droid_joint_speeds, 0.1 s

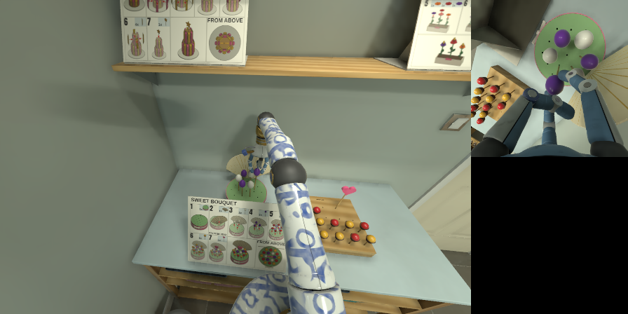R joints -11 60 -4 37 8 96 4, 626 128 1043, -24 5 -97, 97 9 -23, 37, tips 0 28 102, 23 12 151, -22 12 152. Torso joints 594. Base. Camera 25 162 1629, 76 10 -64, 12 -99 0

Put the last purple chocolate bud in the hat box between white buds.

[-0.01, 0.00, 0.00, 0.08, 0.00, -0.08, 0.00, 0.85, 0.000, 0.000, 0.000, 0.000, 0.000, 0.000, 0.000, 0.000, 0.000, 0.000, 0.000, 0.000, 0.00]
